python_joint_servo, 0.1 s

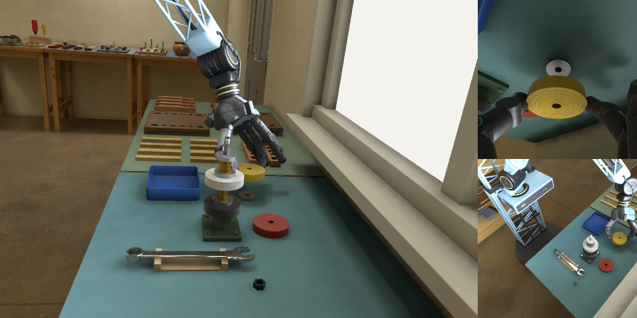R joints -19 40 5 99 -47 43 18, 776 166 85, 30 -36 -88, 76 64 0, 71, tips 0 -49 176, 30 102 174, 0 45 178, -30 98 175. Torso joints 471. Camera 617 -749 441, 14 93 -34, 99 -12 8
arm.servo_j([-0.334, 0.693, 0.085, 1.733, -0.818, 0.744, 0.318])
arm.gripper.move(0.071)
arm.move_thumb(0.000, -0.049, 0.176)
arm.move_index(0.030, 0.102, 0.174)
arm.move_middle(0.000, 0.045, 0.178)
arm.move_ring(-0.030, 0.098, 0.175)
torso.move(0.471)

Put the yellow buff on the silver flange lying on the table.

arm.servo_j([-0.351, 0.733, 0.063, 1.735, -0.841, 0.708, 0.356])
arm.gripper.move(0.056)
arm.move_thumb(0.000, -0.041, 0.175)
arm.move_index(0.030, 0.108, 0.169)
arm.move_middle(0.000, 0.031, 0.176)
arm.move_ring(-0.030, 0.096, 0.175)
